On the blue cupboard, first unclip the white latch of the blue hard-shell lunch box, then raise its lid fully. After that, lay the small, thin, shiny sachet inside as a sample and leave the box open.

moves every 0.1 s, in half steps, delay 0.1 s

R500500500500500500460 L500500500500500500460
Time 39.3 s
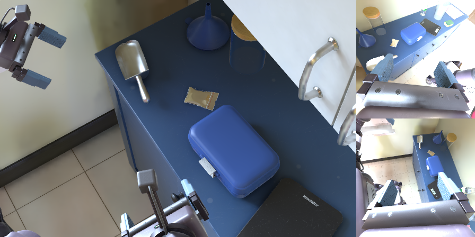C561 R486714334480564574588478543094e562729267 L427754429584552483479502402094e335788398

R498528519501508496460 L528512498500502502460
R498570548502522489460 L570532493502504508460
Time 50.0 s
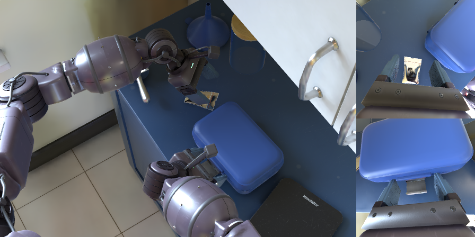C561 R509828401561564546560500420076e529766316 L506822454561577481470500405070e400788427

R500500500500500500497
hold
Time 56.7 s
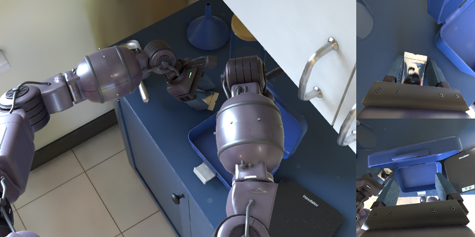C561 R534790420520597515560500420084e517748327 L505834455562577482472500404054e400794424

hold
L502510500500500500497
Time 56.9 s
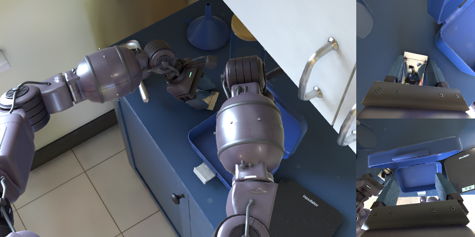C561 R534790420520597515560500420084e517748327 L505834455562576482472500404052e400794424

hold
L502510500500500502497
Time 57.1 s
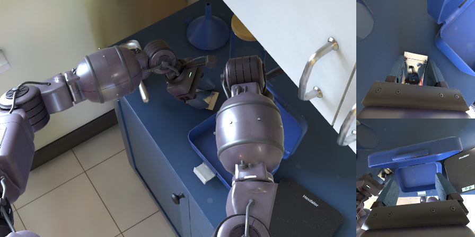C561 R534790420520597515560500420084e517748327 L505834455562576482472500404049e400794424

hold
L500510500500500500497
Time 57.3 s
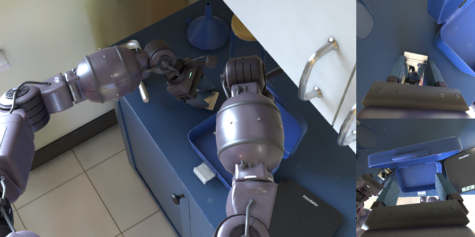C561 R534790420520597515560500420084e517748327 L505834455562577482472500404047e400794424

hold
hold
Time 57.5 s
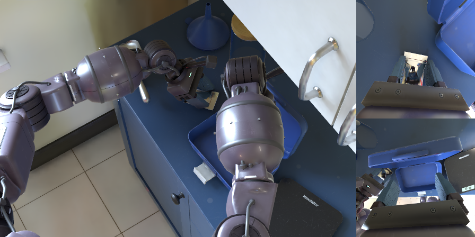C561 R534790420520597515560500420084e517748327 L505834455562576482472500404045e400794424

hold
L500504500
L500494500
L500480500500500502497
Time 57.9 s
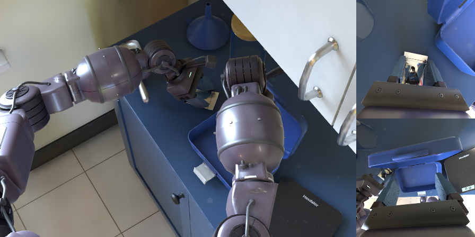C561 R534790420520597515560500420084e517748327 L505834455562576482472500404044e400794424

L502462500500500500490
L500452500502500500490
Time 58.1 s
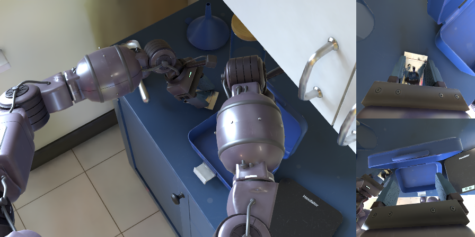C561 R534790420520597515560500420084e517747327 L505831455562577482472500404044e400792425

L500452500
L500462500
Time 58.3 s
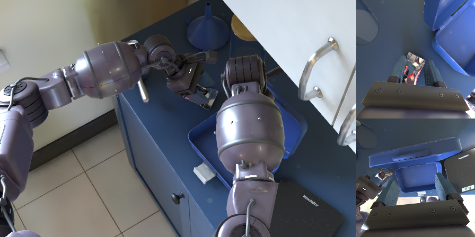C561 R534790420520597515560500420084e517747327 L505826455562577482472500404039e399790426

L500480500498500500510
hold
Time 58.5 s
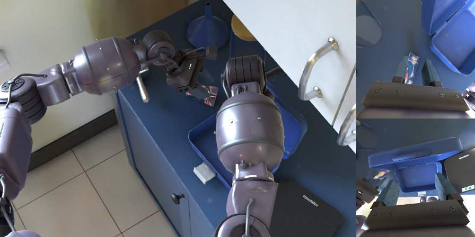C561 R534790420520597515560500420084e517747327 L505823455562577483472500404034e399789427

hold
R500500500 L500500500
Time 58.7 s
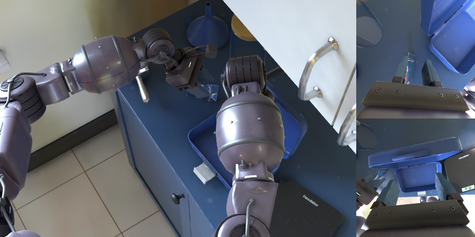C561 R534790420520597515560500420084e517747327 L505822455562577482472500404039e399789427

hold
hold
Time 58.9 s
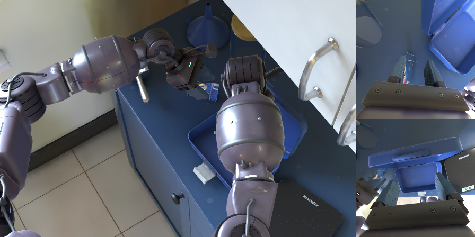C561 R534790420520597515560500420084e517747327 L505822455562577482472500404044e399789427

hold
L500502502500500500526
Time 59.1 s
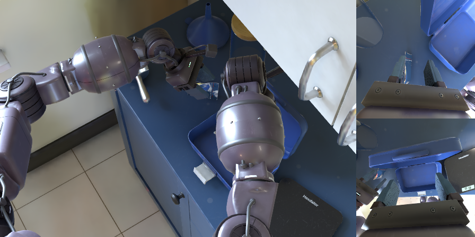C561 R534790420520597515560500420084e517747327 L505822455562577482472500404044e399789427

L505504515500498500500
L508504529500494500500
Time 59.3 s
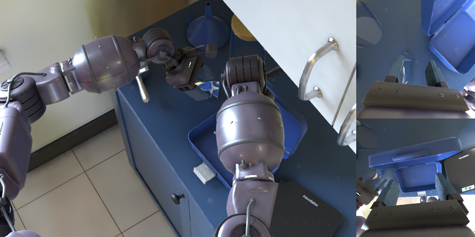C561 R534790420520597515560500420084e517747327 L505822455562577482472500404065e399789427

L512504536500492500500
L510504535500492500500
